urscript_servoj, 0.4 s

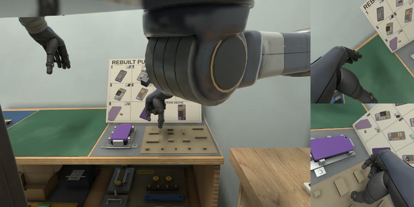R joints 51 87 -100 102 75 -45 22, 503 -125 68, -3 5 -100, 82 58 0, 40, tips 15 9 125, 15 84 125, 6 44 74, -10 40 66, -22 39 60. L joints 52 99 -63 106 76 -91 53, 490 190 271, 0 0 -100, -100 0 0, 96, tips 15 12 123, 21 -106 124, 4 -106 125, -13 -107 122, -28 -104 102. Torso joints 575. Base. Camera -192 -174 362, 95 6 -31, 5 -100 -3
servoj([0.8938, 1.5230, -1.7412, 1.7762, 1.3129, -0.7823, 0.3809]) # right
rq_move(150) # right
set_thumb([0.015, 0.009, 0.125]) # right
set_index([0.015, 0.084, 0.125]) # right
set_middle([0.006, 0.044, 0.074]) # right
set_ring([-0.010, 0.040, 0.066]) # right
set_little([-0.022, 0.039, 0.060]) # right
servoj([0.9110, 1.7348, -1.1066, 1.8537, 1.3304, -1.5919, 0.9258]) # left
rq_move(0) # left
set_thumb([0.015, 0.012, 0.123]) # left
set_index([0.021, -0.106, 0.124]) # left
set_middle([0.004, -0.106, 0.125]) # left
set_ring([-0.013, -0.107, 0.122]) # left
set_little([-0.028, -0.104, 0.102]) # left
set_torso([0.575])
set_base([0.000, 0.000, 0.0000])

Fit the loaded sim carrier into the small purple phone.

servoj([0.9329, 1.5292, -1.6995, 1.7197, 1.5150, -0.8042, 0.0015]) # right
set_thumb([0.015, 0.010, 0.125]) # right
set_index([0.015, 0.085, 0.125]) # right
set_little([-0.021, 0.039, 0.060]) # right
set_base([0.000, 0.000, 0.0001])
